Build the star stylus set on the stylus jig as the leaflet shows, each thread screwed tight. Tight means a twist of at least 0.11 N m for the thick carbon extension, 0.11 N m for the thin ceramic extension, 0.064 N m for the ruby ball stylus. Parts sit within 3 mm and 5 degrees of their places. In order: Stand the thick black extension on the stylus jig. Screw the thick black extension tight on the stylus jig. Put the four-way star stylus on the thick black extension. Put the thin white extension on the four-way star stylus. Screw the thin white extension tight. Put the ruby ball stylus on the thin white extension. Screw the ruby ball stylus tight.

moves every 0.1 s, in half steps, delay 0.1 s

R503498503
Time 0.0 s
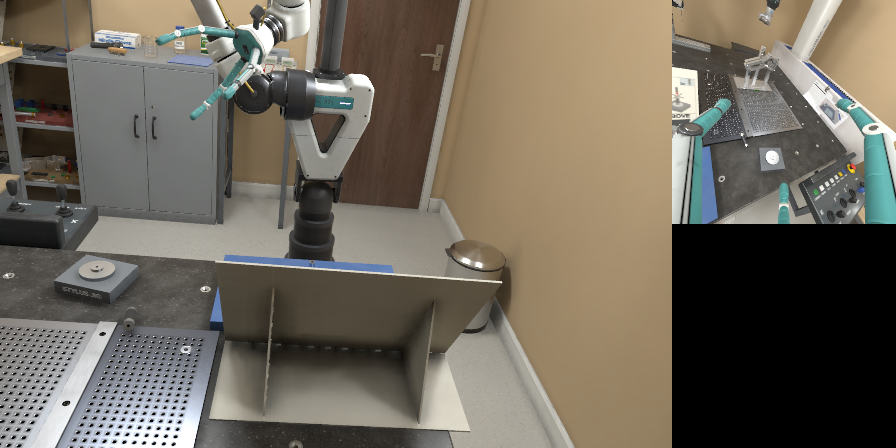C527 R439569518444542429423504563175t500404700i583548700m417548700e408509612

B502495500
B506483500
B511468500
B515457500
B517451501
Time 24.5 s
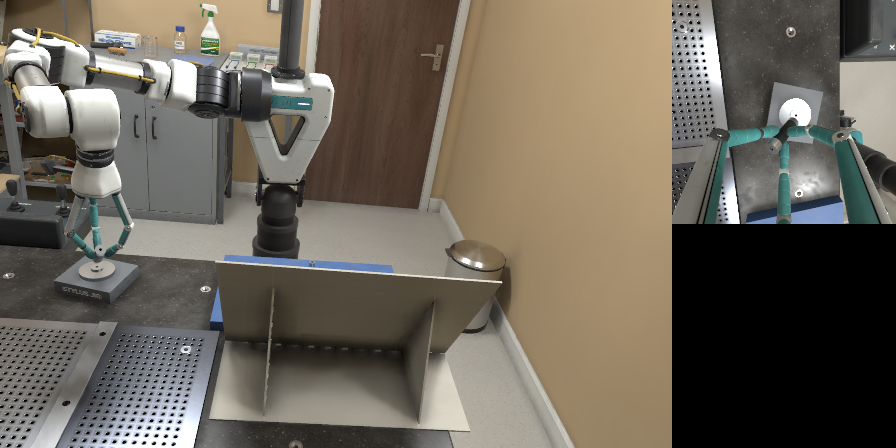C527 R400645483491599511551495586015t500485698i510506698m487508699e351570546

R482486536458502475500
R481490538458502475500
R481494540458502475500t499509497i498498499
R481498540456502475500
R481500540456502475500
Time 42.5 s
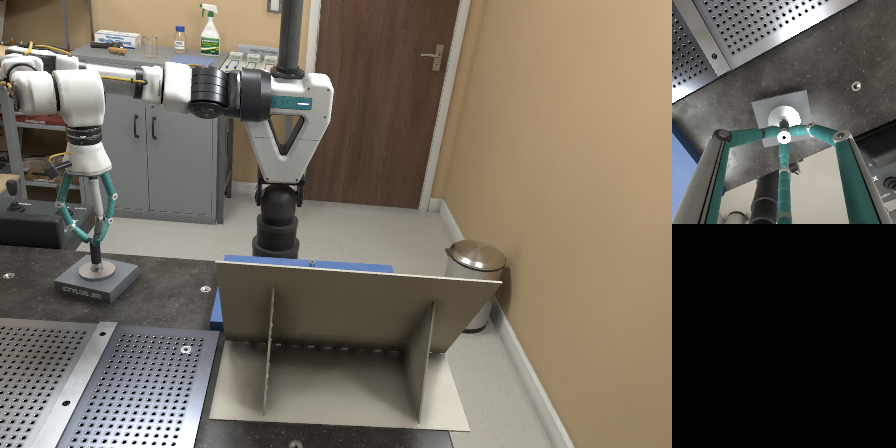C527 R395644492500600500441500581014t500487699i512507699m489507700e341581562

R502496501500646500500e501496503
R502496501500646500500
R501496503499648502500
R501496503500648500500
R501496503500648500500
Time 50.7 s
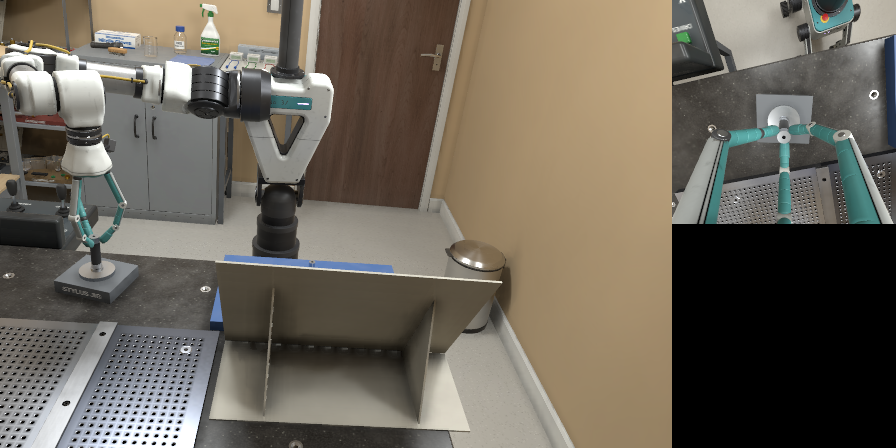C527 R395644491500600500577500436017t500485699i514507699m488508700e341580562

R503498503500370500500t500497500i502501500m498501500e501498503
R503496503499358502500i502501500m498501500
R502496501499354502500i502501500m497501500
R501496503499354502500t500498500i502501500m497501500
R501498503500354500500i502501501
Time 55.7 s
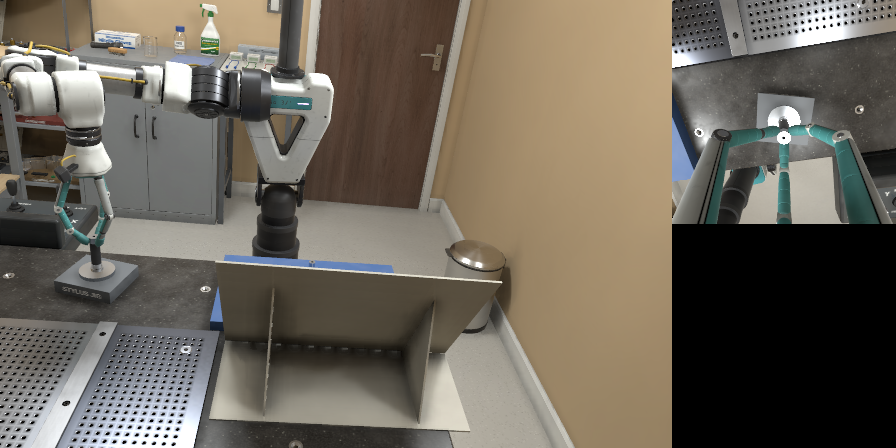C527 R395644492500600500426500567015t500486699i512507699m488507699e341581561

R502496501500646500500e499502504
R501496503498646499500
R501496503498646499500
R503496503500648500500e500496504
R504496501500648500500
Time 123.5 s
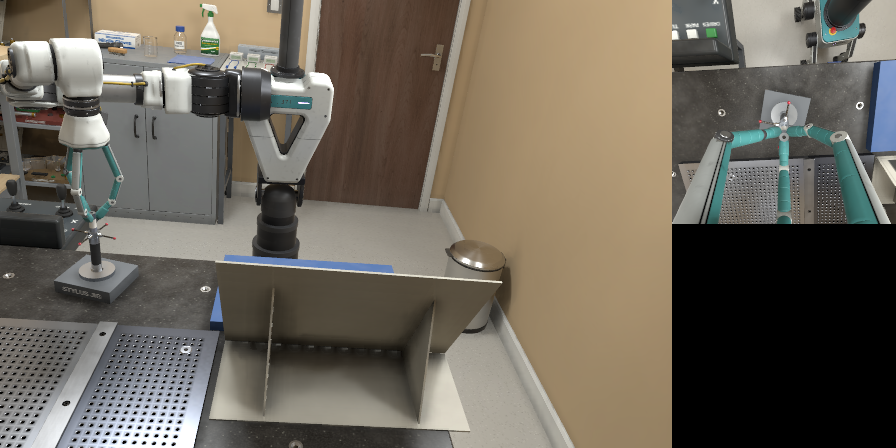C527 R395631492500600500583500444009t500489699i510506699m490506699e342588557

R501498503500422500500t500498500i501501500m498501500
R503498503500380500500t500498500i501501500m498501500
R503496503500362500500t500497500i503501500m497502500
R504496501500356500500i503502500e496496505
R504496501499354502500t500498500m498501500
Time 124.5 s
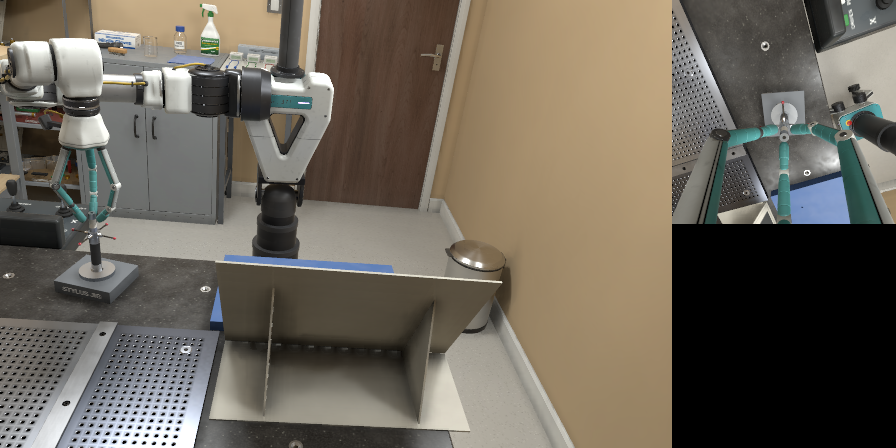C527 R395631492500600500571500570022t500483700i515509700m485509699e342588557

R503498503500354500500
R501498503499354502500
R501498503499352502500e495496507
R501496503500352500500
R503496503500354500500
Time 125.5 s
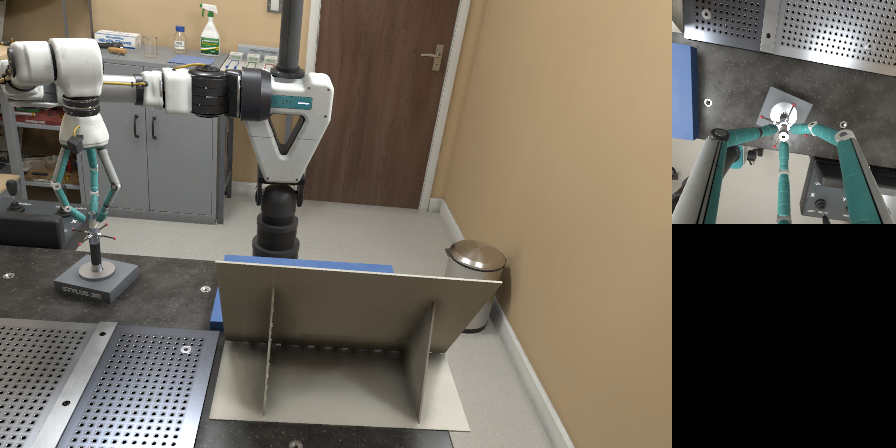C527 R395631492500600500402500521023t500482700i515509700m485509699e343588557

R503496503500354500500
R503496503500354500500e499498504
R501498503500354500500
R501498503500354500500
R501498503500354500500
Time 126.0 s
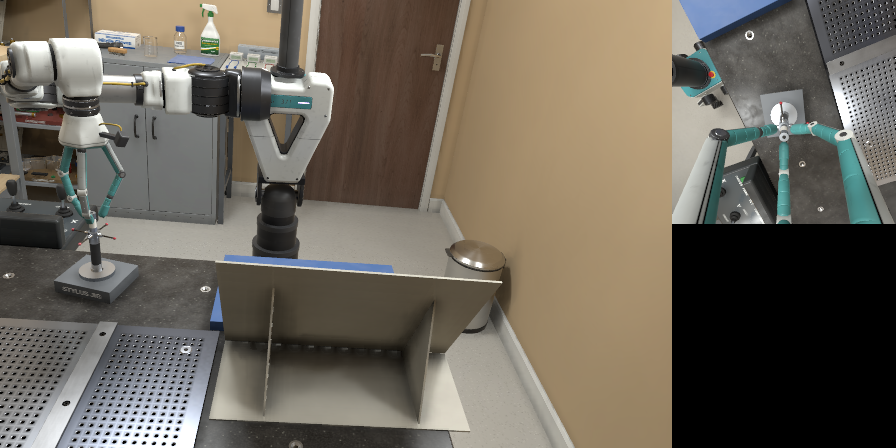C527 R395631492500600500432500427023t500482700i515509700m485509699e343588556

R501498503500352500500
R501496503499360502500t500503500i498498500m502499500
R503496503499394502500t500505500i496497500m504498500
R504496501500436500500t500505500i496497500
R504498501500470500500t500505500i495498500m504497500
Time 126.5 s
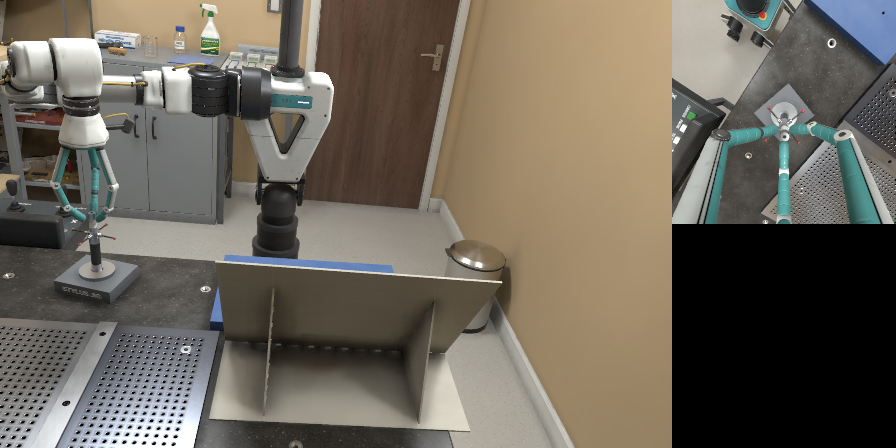C527 R395631492500600500515500401020t500484700i514508700m485508699e343589556

Rt500505500i495498500m504497500
Rt500501500i499499500m501499500
Rt500505497i494496497m506497497
Rt500509496i489493495m511494495
Rt500511496i486492494m513493494
R501496503500524500500m512493495
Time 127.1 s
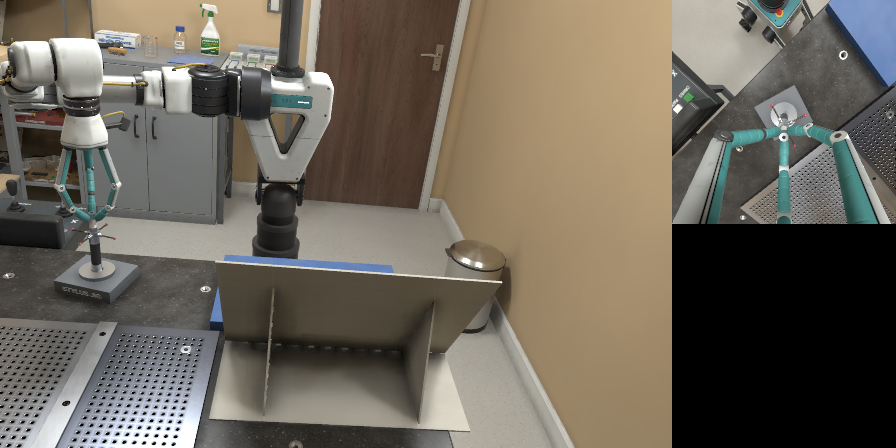C527 R395631492500600500534500406009t500489699i510505699m490506699e343589556

R501496503500568500500e495494509
R501496503500608500500
R501496503500634500500m511492495
R501496503500642500500
R501496503500646500500
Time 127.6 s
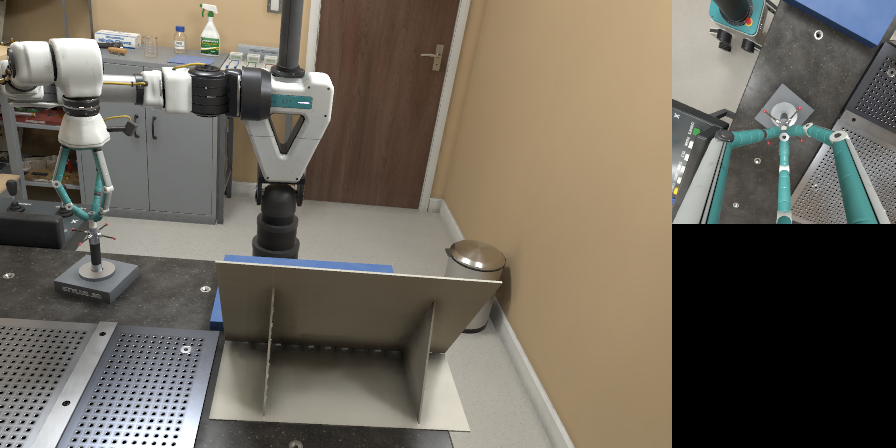C527 R395631492500600500497500400009t500489699i510505699m491506699e343588557

R503496503500646500500
R503496503498646499500
R501496503497646501500
R501496503499648502500e495496507
R501498503500648500500
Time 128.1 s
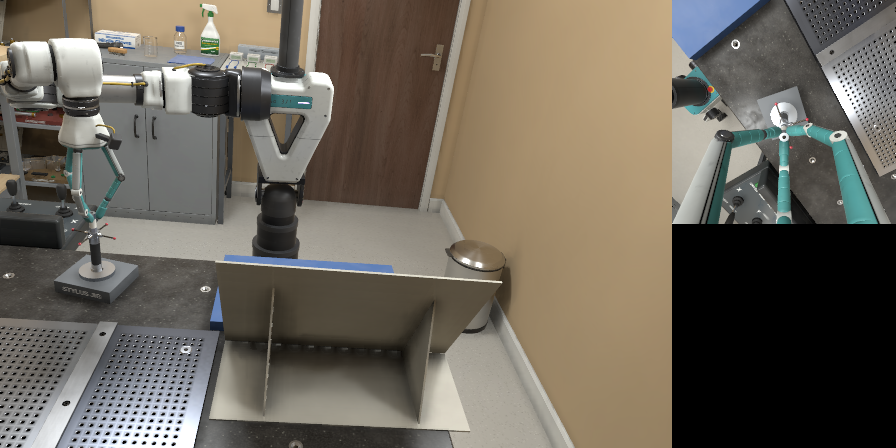C527 R395631492500600500413500450009t500489699i510505699m491506699e343588557

R502496501500648500500
R501496503500646500500
R503496503500646500500
R503496503500646500500
R503496503498648499500
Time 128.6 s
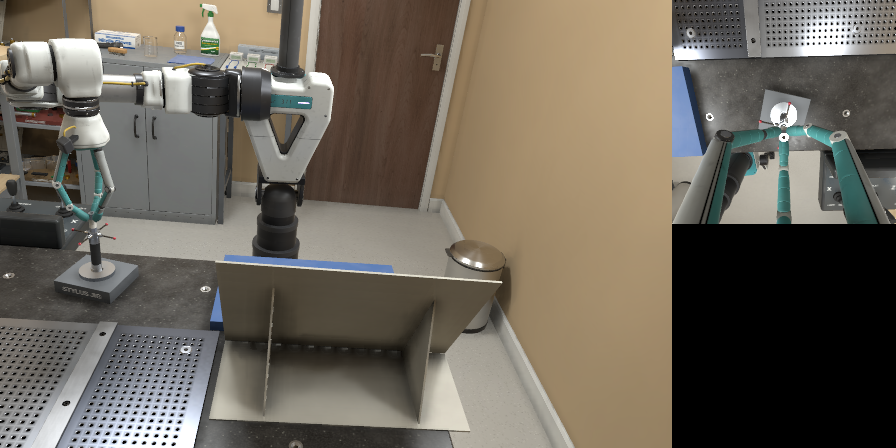C527 R395631492500600500418500557009t500489699i509505699m490505699e343588557

R501496503500648500500
R501496503500648500500e495496507
R501496503500646500500
R503496503500646500500
R503498503500646500500
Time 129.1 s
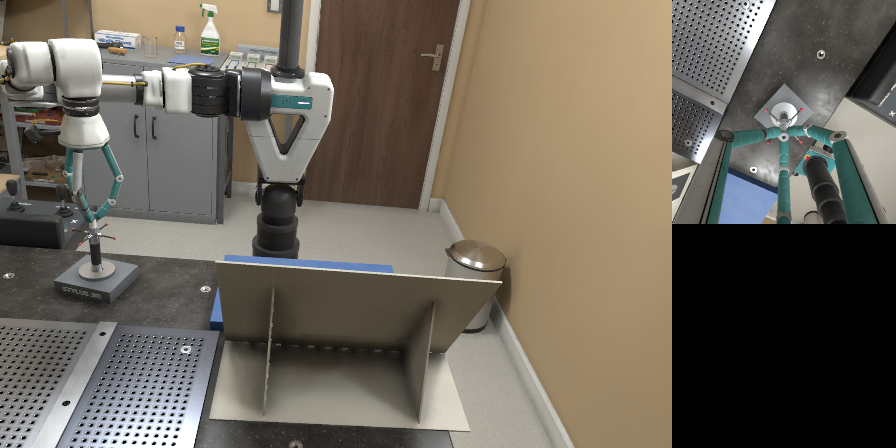C527 R395631492500600500497500600009t500489699i509505699m490505699e342588557

R503496503500648500500
R501496503500648500500
R501496503500648500500
R501496503500646500500
R503496503500646500500e499498502
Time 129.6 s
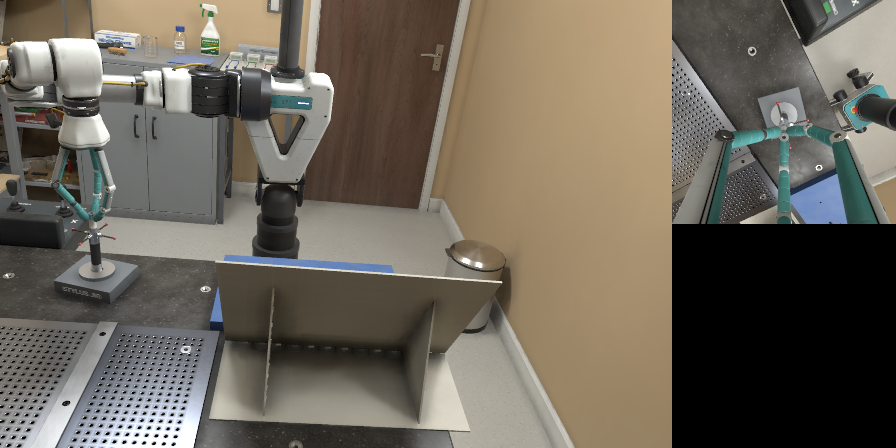C527 R395631492500600500584500555009t500489699i509505699m490505699e342588557

R503496503500646500500
R504496501500648500500
R501498503500624500500t500505498i493497497m506496498
R501496503500584500500t500501500i500500501m500500501
R501496503500520500500t500499500i501500500m499501500
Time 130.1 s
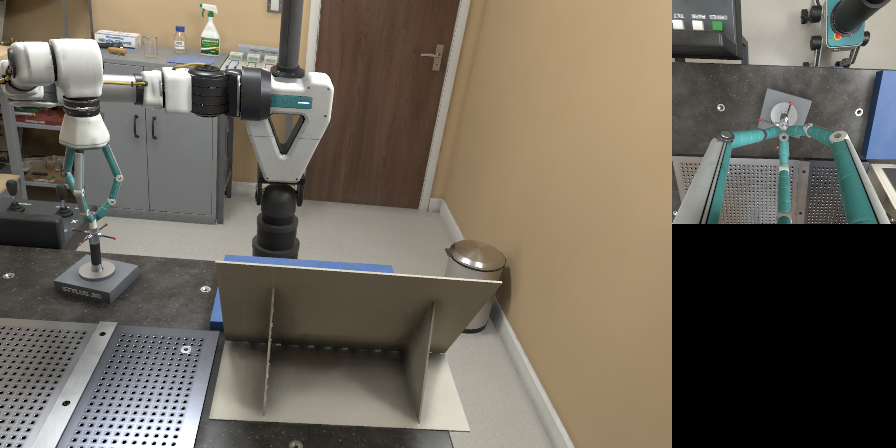C527 R395631492500600500586500450009t500489699i510505699m490506699e343588557

R501496503500452500500t500498500i501501500m499501500
R504498501500398500500t500498500i501501499m498500499e495496507
R504498501500370500500t500497500i502501500m498501500
R503496503500358500500t500497500i503501500m497501500
R501498503500354500500t500497500i503502500
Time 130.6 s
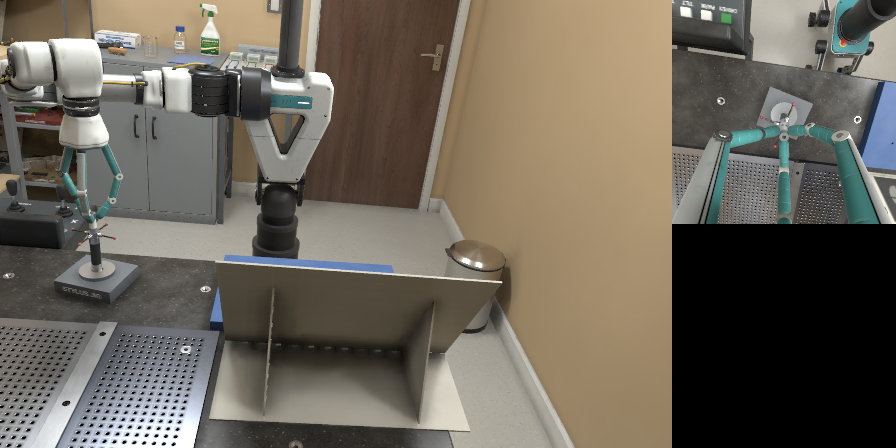C527 R395631492500600500597500476015t500486699i512507699m488507699e342587557

R501498503500354500500t500498500m498501500
R501498503499354502500t500498500
R503496503499354502500
R503496503499352502500i501500500m499501500
R504496501500352500500
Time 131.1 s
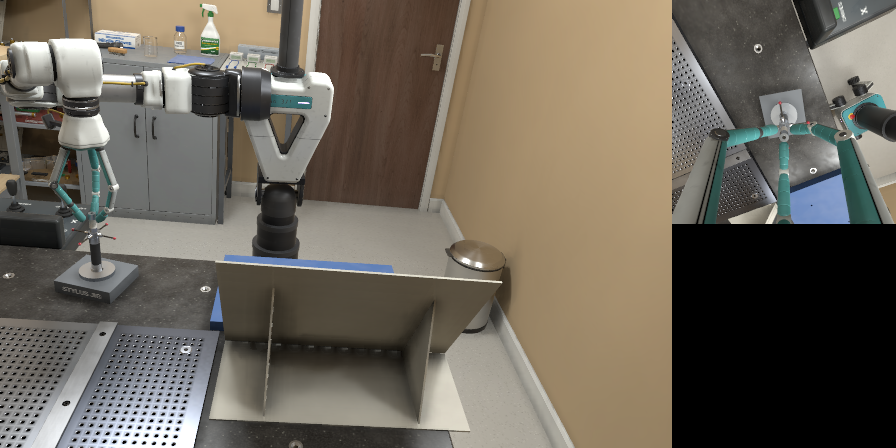C527 R395631492500600500578500562021t500483699i515509699m485508699e343588557

R501498503500352500500e499500504
R501498503500354500500
R501498503500354500500
R501498503500354500500
R501498503500354500500
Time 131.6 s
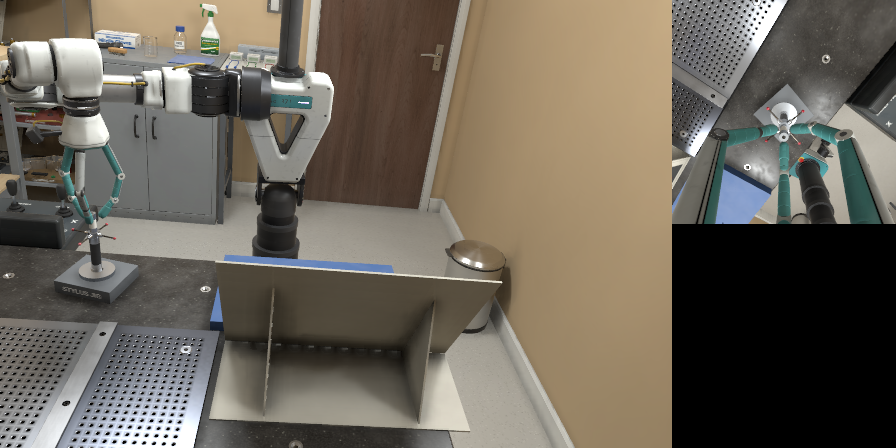C527 R395631492500600500477500597023t500482699i516509699m484509699e343588557

R504496501500352500500e496494505
R503496503500352500500
R503496503500352500500
R501498503500354500500
R501498503500354500500
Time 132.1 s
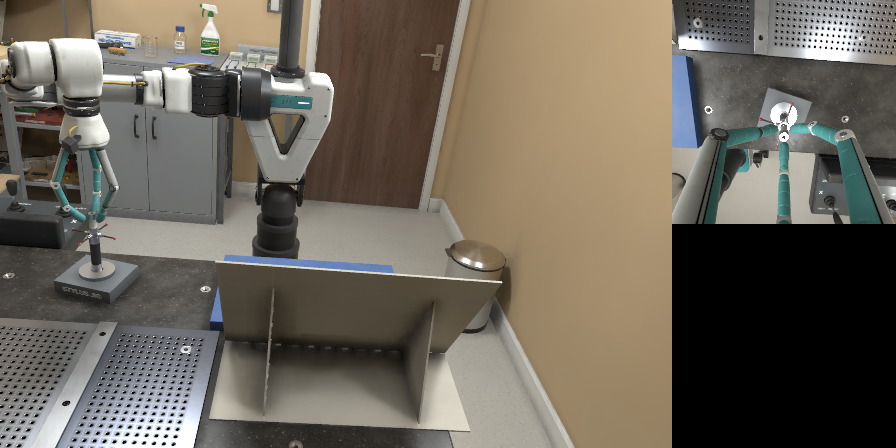C527 R395631492500600500405500530023t500482699i516509699m484509699e343588557

R501496503500354500500
R503496503500352500500
R504496501500352500500
R504498501500354500500
R501498503500354500500
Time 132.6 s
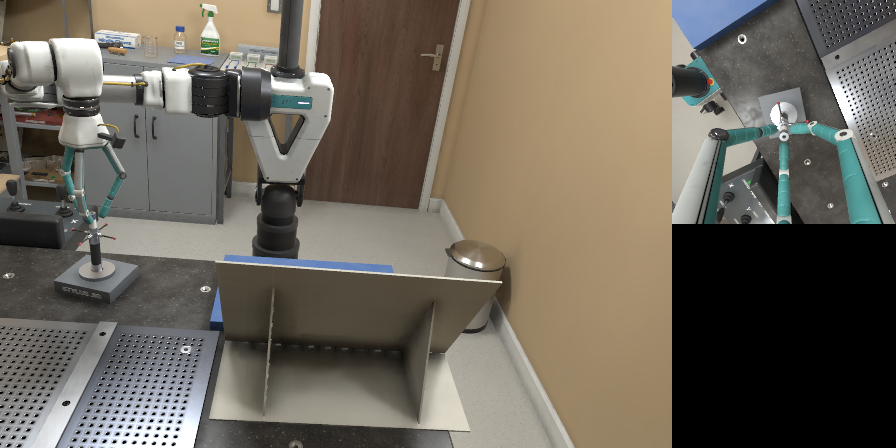C527 R395631492500600500425500434023t500482699i516509699m484509699e343588557

R501498503500354500500e495498509
R501498503500352500500
R501496503500376500500t500505500i496498500m504498500
R503496503500416500500t500509500m508495500
R501496503500454500500t500504500i496498500m503498500
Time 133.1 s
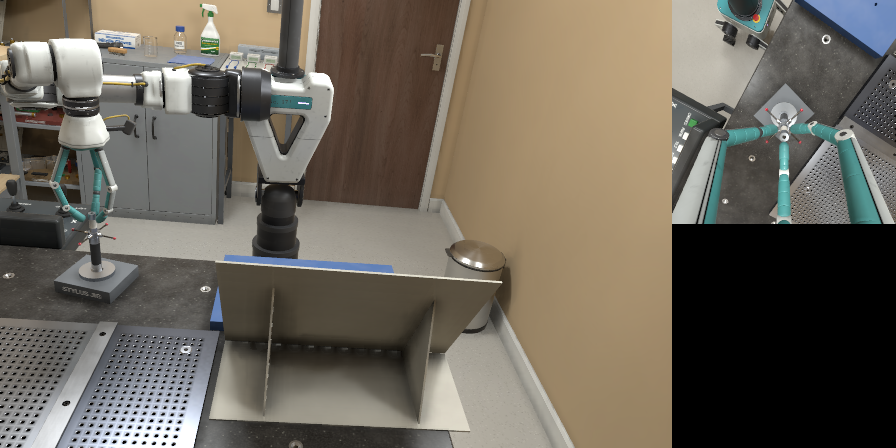C527 R395631492500600500516500401021t500483699i515508699m485509699e342588557

Rt500504500i496498500m504498500
Rt500499500i496498500m499500500
R504498501t500503499i496498498m504497498
Rt500507497i491495496m509495496
Rt500508497m510495496
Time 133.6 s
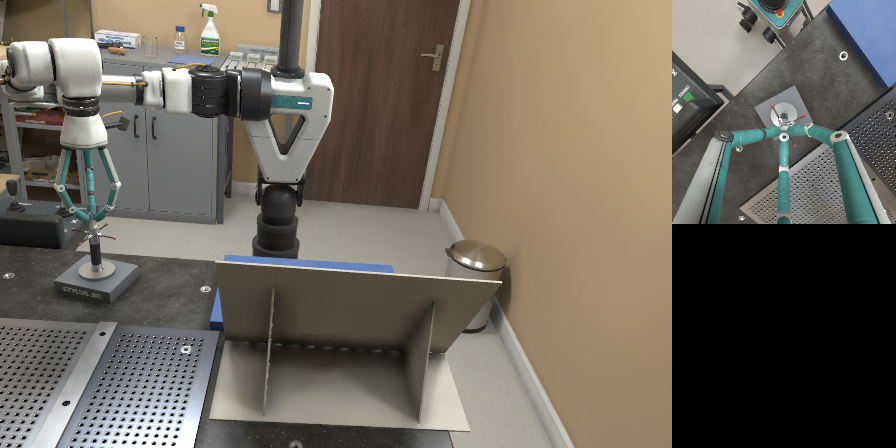C527 R395631492500600500535500406010t500489699i510506699m490506699e342588557

R501498503499508502500
R501496503499544502500m509495497
R503496503500586500500t500507498i491495497
R504496501500618500500m509494497
R502498501498632499500i490496496
R502498501500636500500t500509497i488496495m510492496
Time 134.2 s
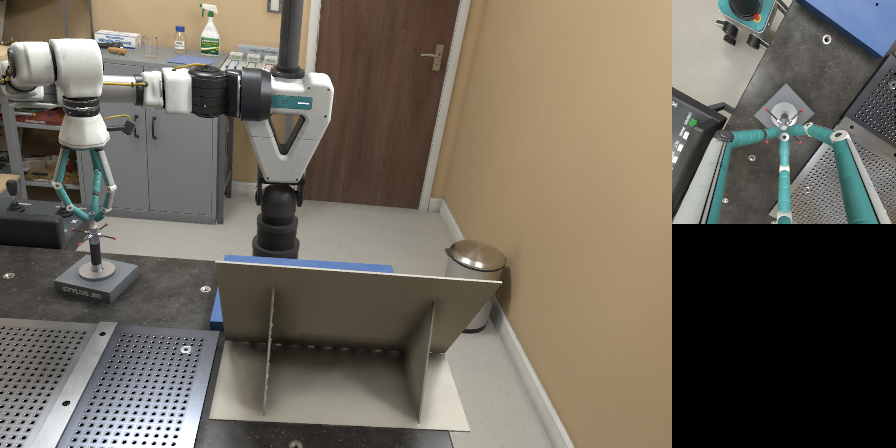C527 R395631492500600500499500400009t500489699i511505699m491506699e343588556

R503496503498638499500t500510497i486495495m511491495e498498506
R501496503500640500500
R501496503500640500500i487495495
R501498503500640500500
R502498501500640500500
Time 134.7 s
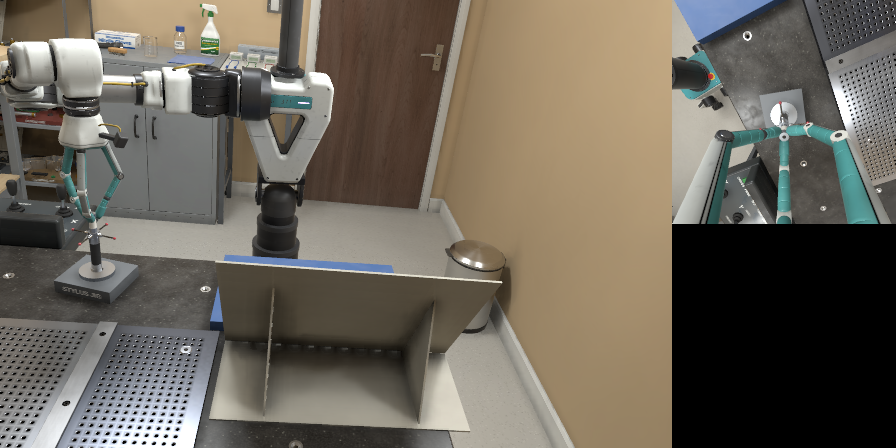C527 R395631492500600500417500444009t500489699i510505699m491506699e343588557

R501496503498640499500e498498506
R501496503497640501500
R501496503499640502500
R501498503500638500500
R501498503500638500500
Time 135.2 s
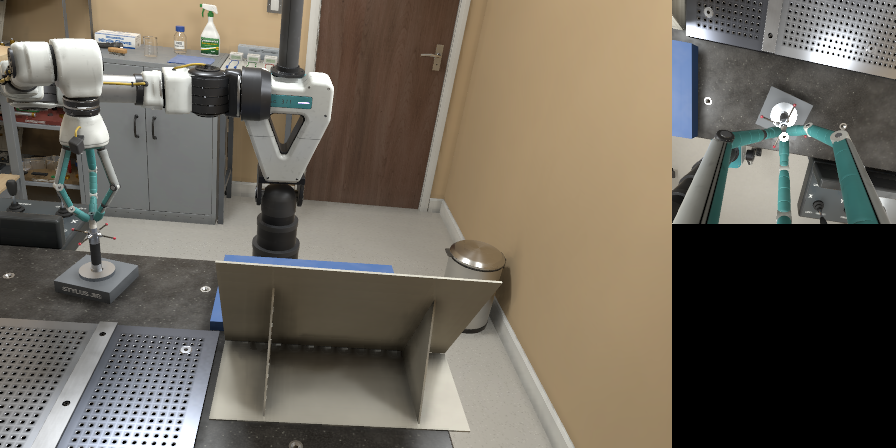C527 R395631492500600500404500528009t500489699i510505699m491506699e343588557

R501496503500640500500e495494507
R501496503500640500500
R501496503500640500500t500510496i487496495m511490495
R501498503500640500500
R501496503500640500500
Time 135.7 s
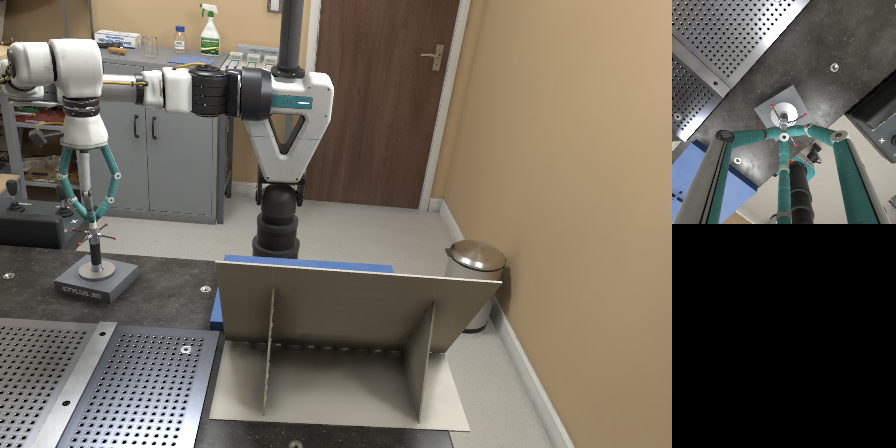C527 R395631492500600500470500595009t500489699i510505699m491506699e342588557

R501496503500640500500
R503496503500632500500
R503496503499596502500
R503496503499554502500i486497496m510488495
hold
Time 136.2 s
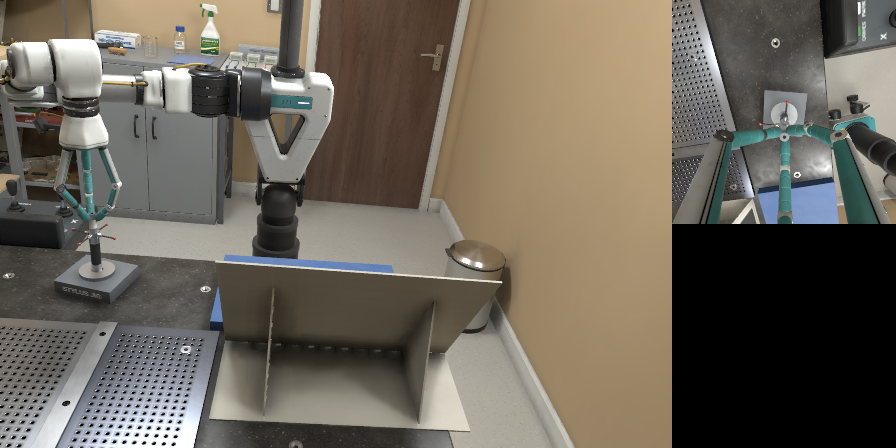C527 R395631491500600500565500576009t500490698i511504699m492507699e342588557

Ri485500495m508486495
hold
hold
Rt500505499i492500498m504493498
Rt500500501i500500501m501500500
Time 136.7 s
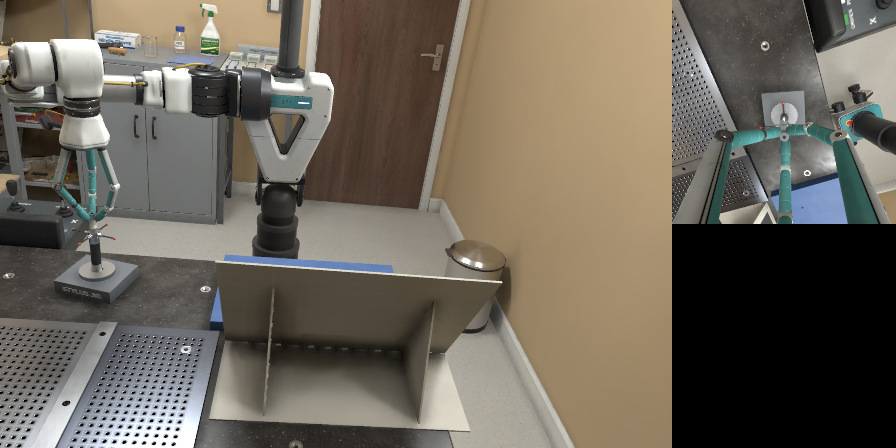C527 R395631491500600500572500570009t500490698i511504699m492507699e343588557

Rt500499500i501500500m499500500
Rt500499499i501501500m498501500
R501498503t500498499i502502500m498500500
Rt500498500i502502500m497501500
Rt500491500i507505500m492503500
Rt500492501i506506500m492503500
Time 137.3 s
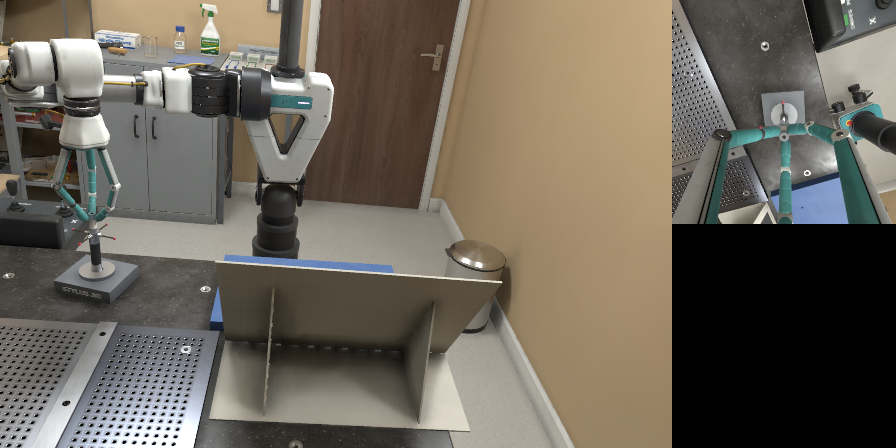C527 R395631492500600500572500570015t500486699i514505699m490509699e343588557

Rm493502500
Rt500498500
R503498503500476500500t500499500
R503498503500434500500t500499500
R501496503500394500500
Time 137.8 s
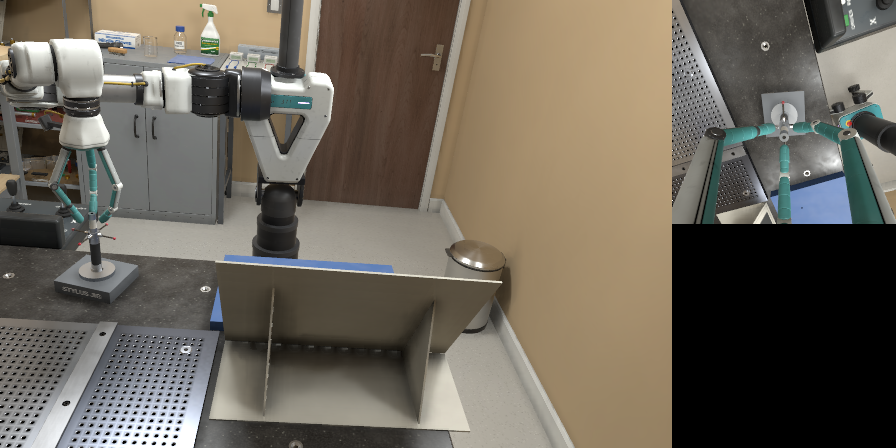C527 R395631492500600500570500572032t500478699i520511699m481512699e343588557

R501496503500370500500e499498504
R501496503500360500500
R503498503500358500500
R503498503500356500500
R501498503500356500500
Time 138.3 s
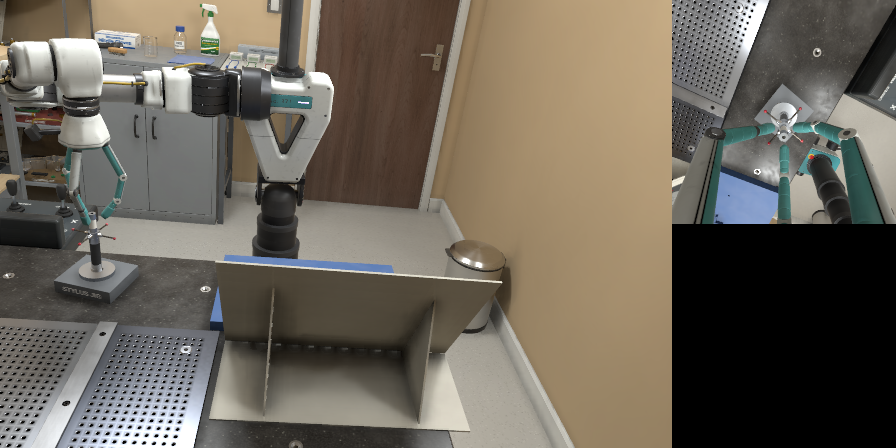C527 R395631492500600500493500600032t500477699i520511699m481512699e343588557

R502498501500356500500
R502496501500356500500e496494505
R504496501500356500500
R503496503500356500500
R503498503500356500500
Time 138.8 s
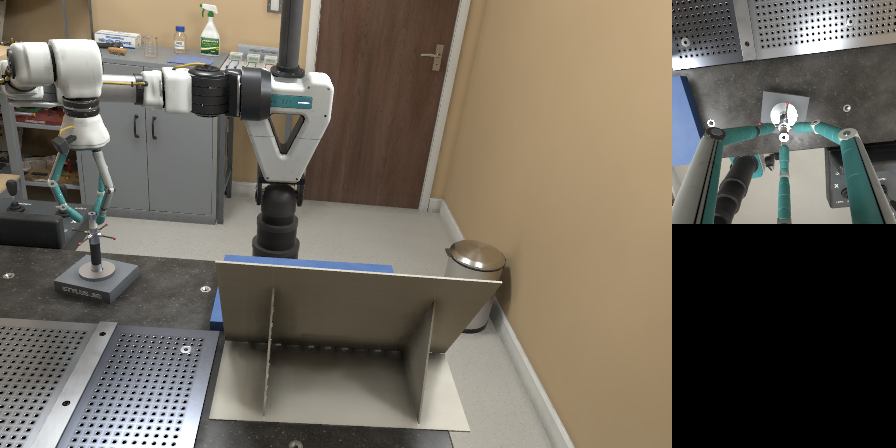C527 R395631491500600500412500547032t500477699i520511699m481512699e343588557

R501498503500356500500
R501498503500356500500
R501498503500358500500
R503496503500382500500
R503496503500424500500
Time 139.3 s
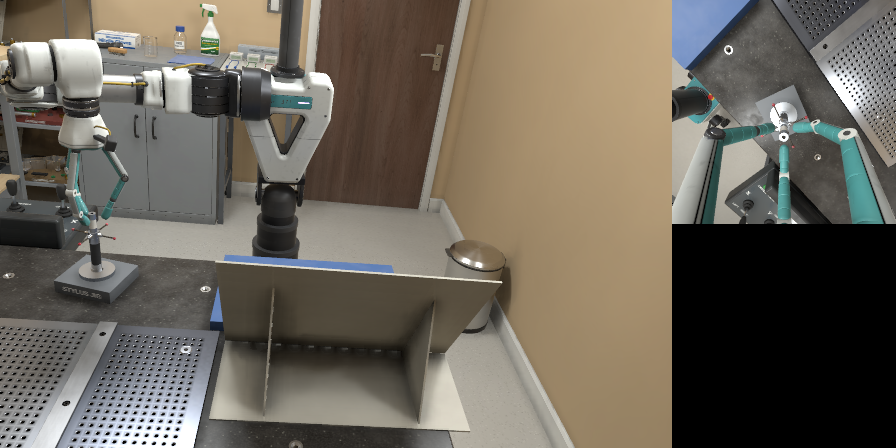C527 R395631492500600500409500460032t500477699i520511699m481512699e343588557

R503496503500462500500
hold
hold
hold
hold
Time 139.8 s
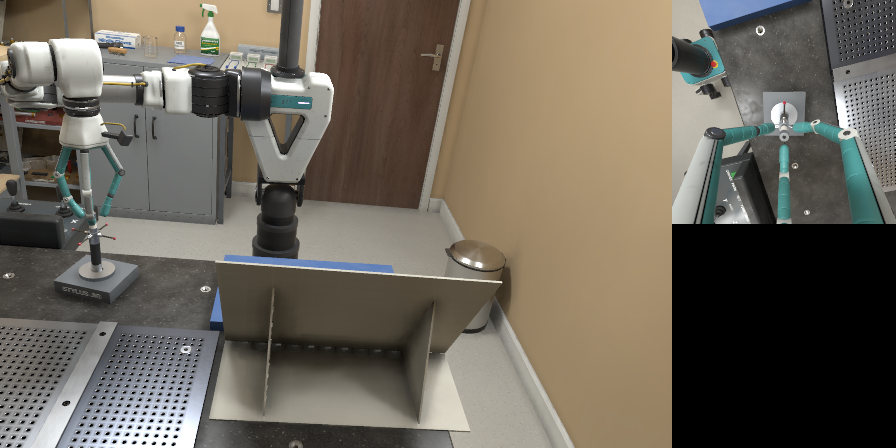C527 R395631492500600500434500425032t500477699i520511699m481512699e343588557

R503498503492498505500
R504500506481494510500
R505500510472490517500
R506502513466488521500
R508502514463488524500
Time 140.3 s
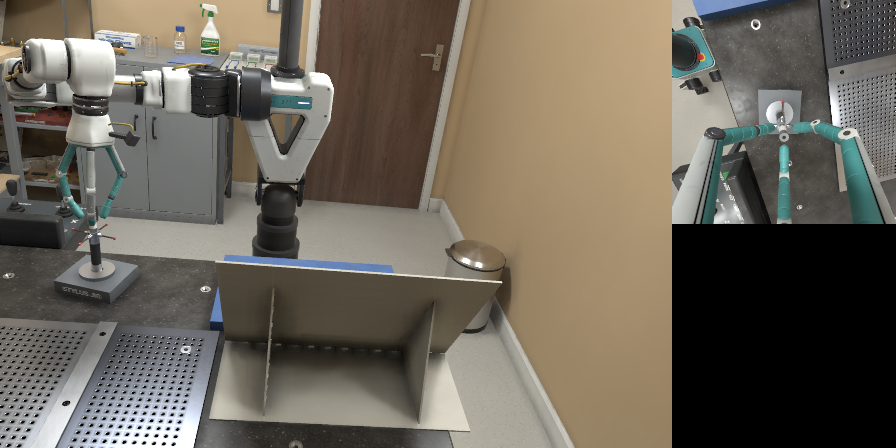C527 R395632492494599490437489423032t500477699i520511699m481512699e342588559

R508504512461486524500
R508504512460486526500
R507504511462486526500
R506506513464488527500
R508506512464488527500
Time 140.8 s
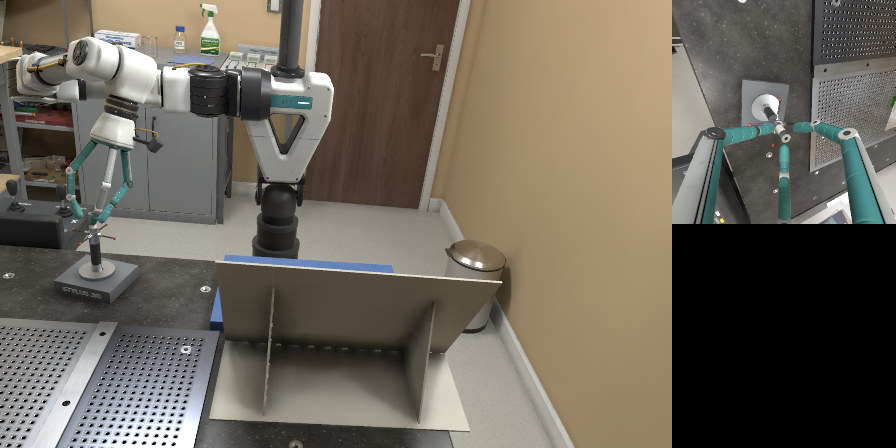C527 R395632492479590463450457425032t500477699i520511699m481512699e339588566

R507506511467490526500
R507504509473492522500
R506502507482494514500
hold
hold
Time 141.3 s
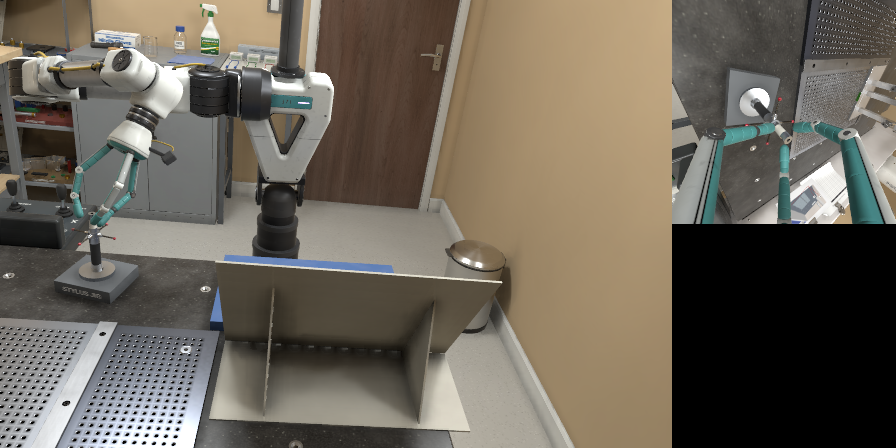C527 R395633492469577445462437433032t500477699i520511699m481512699e338588569

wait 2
Rt500505500i496498500m504497500
hold
Rt500505500i496498500
Rt500505500i496498500m504498500
Rt500500501i496498500m504498500
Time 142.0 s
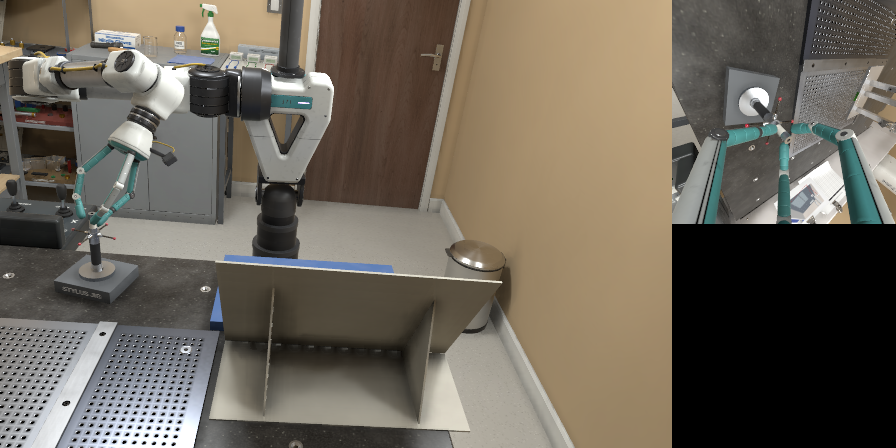C527 R395633492469577444463436433023t500482699i516509699m484509699e338588569

Rt500499500i496498500m504498500
Ri496498500m504498500
Ri496498500m504498500
Ri496498500m504498500
Ri500500499m504497500
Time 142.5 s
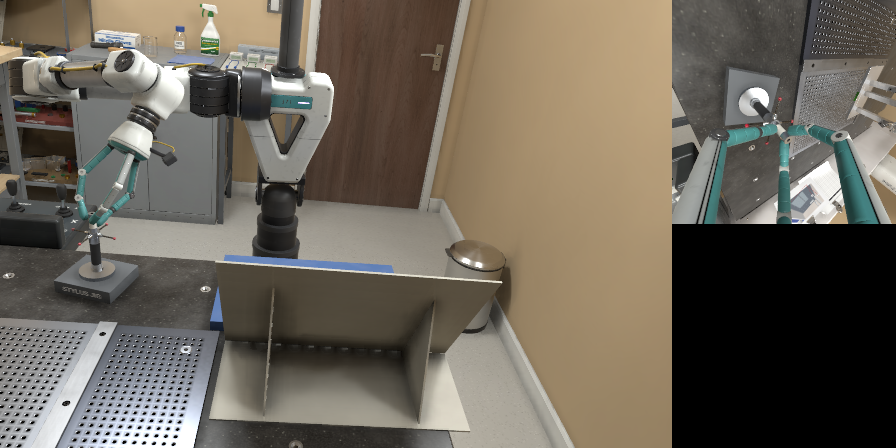C527 R395633492469577444463436433015t500482700i511506700m490506699e338588569

Rt500507498i491495497m507495497
Rt500519493i477487489m521487489
Rt500523491i471484486m527485486
hold
Rt500519493
Rt500518494i472484486m526485486
hold
hold
hold
hold
hold
Ri472485486m527486486
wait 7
Rt500517494i471486485m528487485
hold
hold
hold
R503494503497502501500
R504496501497516501500
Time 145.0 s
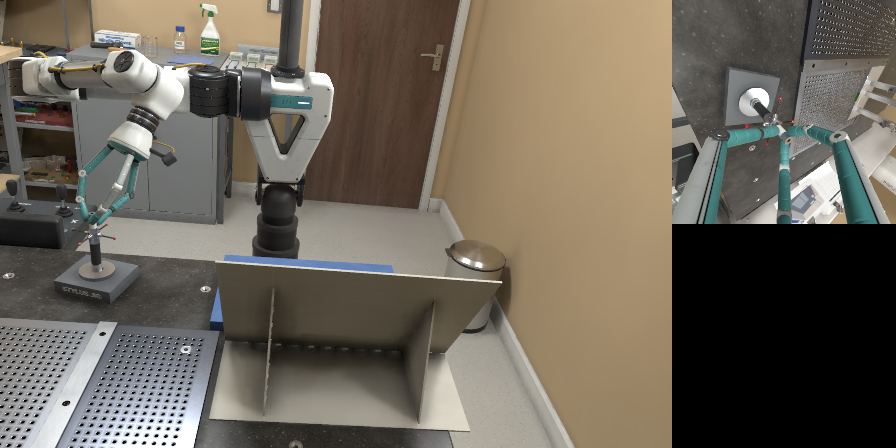C527 R395633492469577444462436433010t500486698i509505699m493505699e338589569

R506496500497530501500
R509494499499542502500e529494417
R511494498499546502500t500519494i468485484m529485484e536492411
R511496498500544500500t500521493i464484481m532482482e535472425
R510496497498540499500t500524491i460482478m535479479e529454445
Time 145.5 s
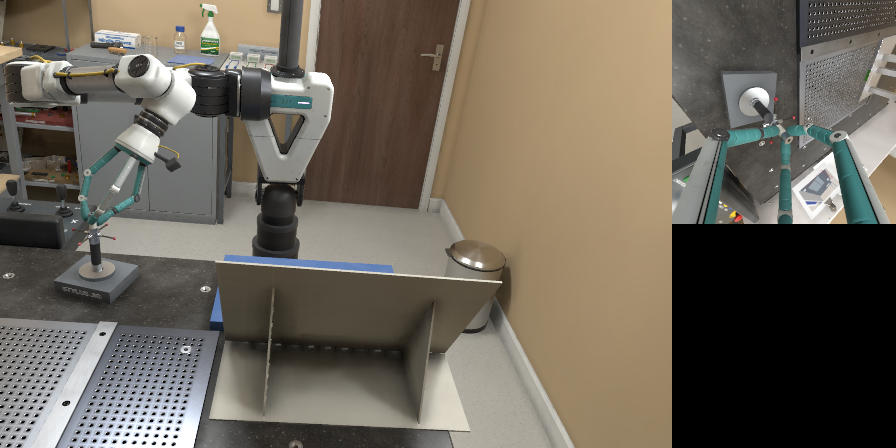C527 R395633492457577453449436443010t500486698i509506699m494507699e343588557

R508494497497536501500t500525491i459478476m535477478
R508494497497538501500m535476477
R508494497497542501500i459480476
R508494495497546501500e543414461
R507494494497548501500e546420462
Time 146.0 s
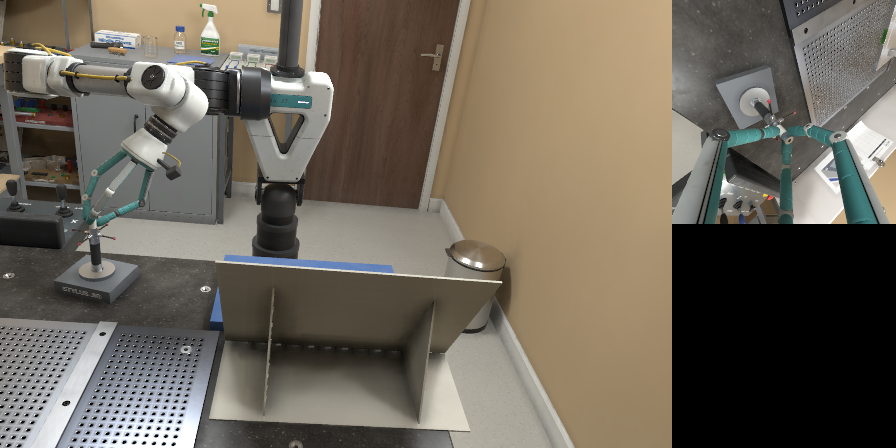C527 R395633492447577465436437456009t500486697i509506699m495507699e350578545

R507492494497550503500m534475477e546432462
R507494494497552501500e543448465
R505494493497552501500e543458467
R505494491497550501500i458482476m533474477e541460471
R505494491497550501500e536470473
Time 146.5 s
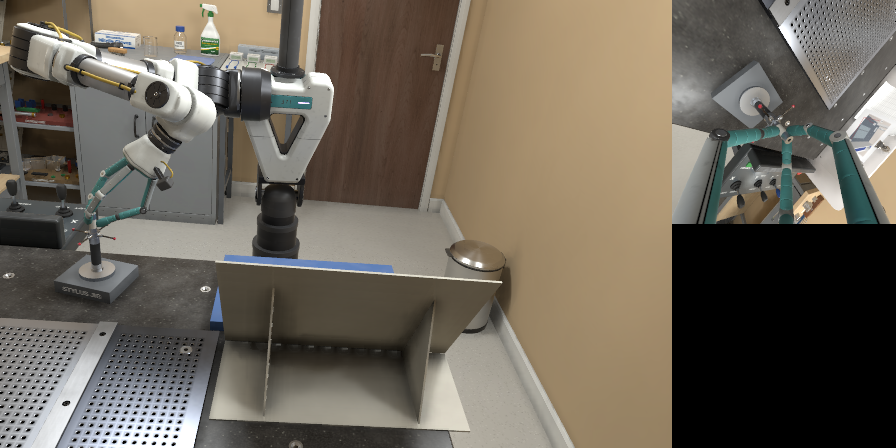C527 R395633492438577487425437483010t500486698i510505699m496508699e359565537

R504494491497550503500t501525491m532473478e533476474
R503494493497550503500e535478475
R503494493497550503500t501525491i457484476m531472477e532480478
R503494493497538503500e523484485
R501494496497524501500t501525491i456486476m530471477e514494490
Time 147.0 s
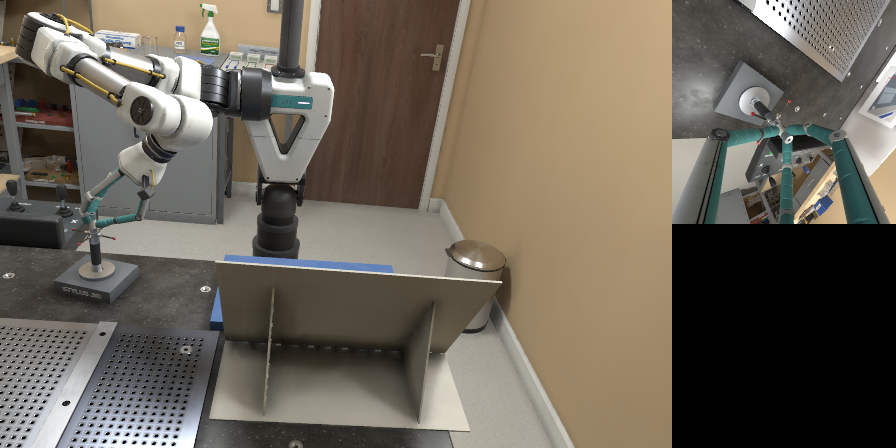C527 R395633492437577508423436509010t500486698i511504699m496508699e367559532

hold
Rt501525491m529469477
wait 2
Rt501515495i473490488m520483488
Rt500503499i495499498m503497498
Rt500499500i500501500m499500500
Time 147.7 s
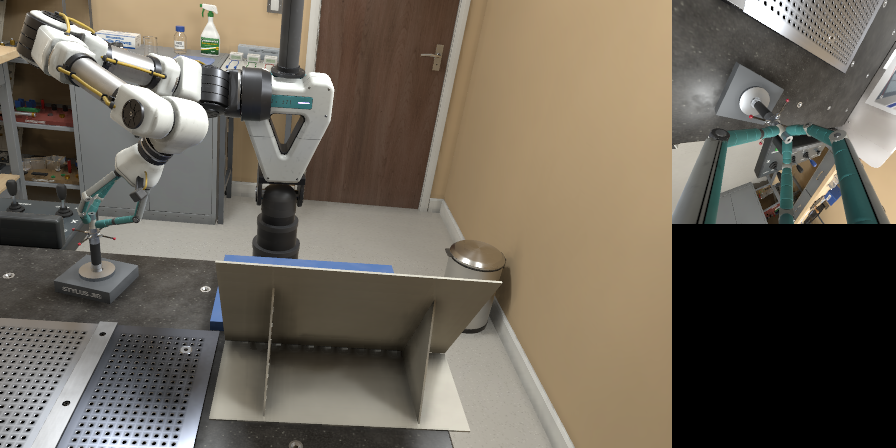C527 R395633492438577512424437514010t500485698i511504699m496508699e368558531

Rt500499500i501501500m499501500
Rt500498500i501502500m499501499
R504498501499500502500t500498500i502502500m499501499
Rt500492500i508506500m491503499
Rt500491501m486503499
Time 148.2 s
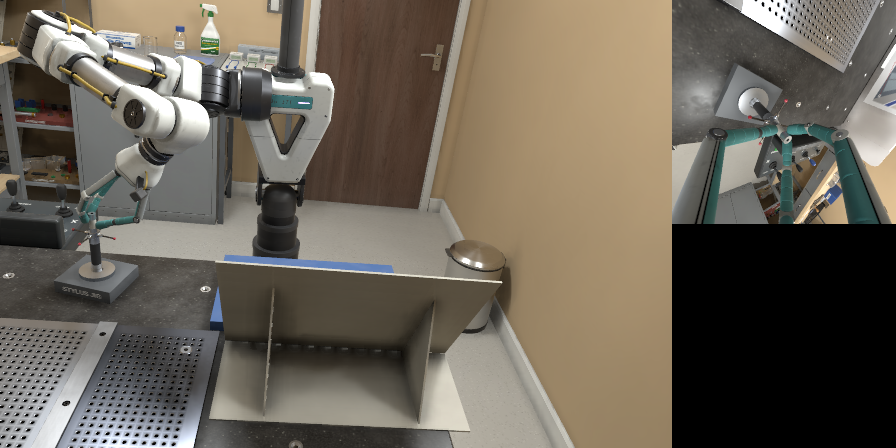C527 R395633492437577512425436515017t500482698i513505699m493510699e368558530

Rt500494501i505505500m488502500
Rt500500501m495500500
Rt500503501m500499501
hold
hold
